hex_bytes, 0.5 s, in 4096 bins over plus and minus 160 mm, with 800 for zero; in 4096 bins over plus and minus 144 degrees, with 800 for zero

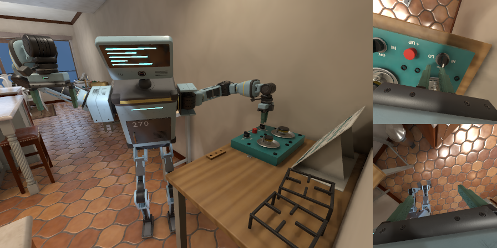R -497 147 623, 0 100 0, -98 0 -20, 110. L 495 375 1021, 0 100 0, 77 0 64, 21. Base. Camera 1343, -1 35 94, 100 2 0

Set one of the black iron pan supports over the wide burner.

8008008008008008000004A92947537FD7FF7D9C8A800800800
